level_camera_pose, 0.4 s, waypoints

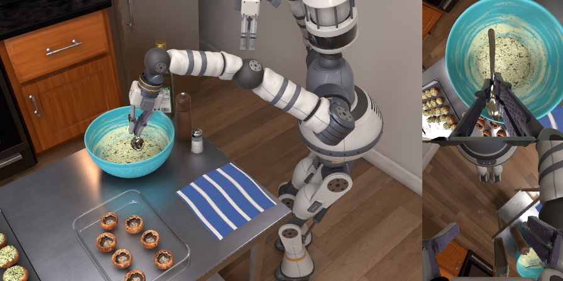R 115 667 1206, 0 100 0, -11 0 -99, 120. L -221 823 966, -35 93 -9, 91 36 21, 6. Camera 961, 0 67 74, 100 0 0
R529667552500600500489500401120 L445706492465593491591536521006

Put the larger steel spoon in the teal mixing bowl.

L441707496462592494591539514000
